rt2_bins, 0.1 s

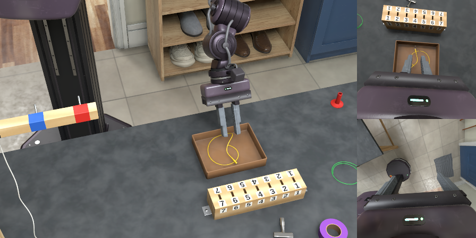R 398 -424 509, 0 0 -100, 0 -100 0, 110. L 400 520 79, 56 16 -81, 28 -96 1, 22. Camera 1204 411 974, -68 -1 -73, -2 100 0

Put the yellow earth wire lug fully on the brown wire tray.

0 128 128 128 128 128 128 0 119 125 140 129 124 128 204
